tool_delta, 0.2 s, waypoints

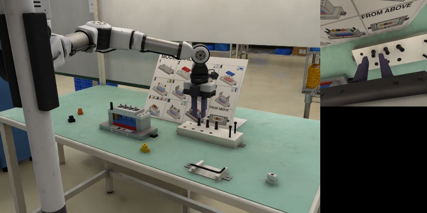R 139 371 1079, 0 100 0, 82 0 -58, 26. Base. Camera 452, -1 30 95, 100 2 0

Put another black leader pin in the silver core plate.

R501500515500500500500
